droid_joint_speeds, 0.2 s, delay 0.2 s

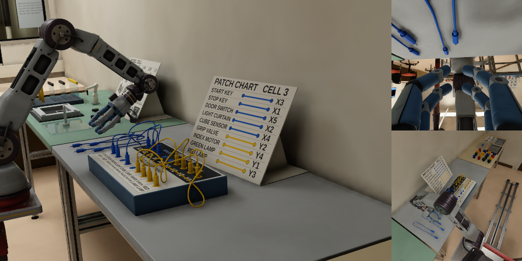R joints -4 30 100 3 107 94, 671 35 95, -83 0 -56, -1 -100 2, 19, tips 19 -17 147, 18 17 146, -18 17 147, -18 -17 147. Torso joints 195. Base. Camera 219 -1824 510, 41 88 -23, 90 -43 -6

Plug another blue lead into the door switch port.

[0.00, 0.00, 0.00, 0.00, 0.00, 0.00, 0.85, 0.000, 0.000, 0.000, 0.000, 0.000, 0.000, 0.000, 0.000, 0.000, 0.000, 0.000, 0.000, 0.000, 0.000, 0.000, 0.00]
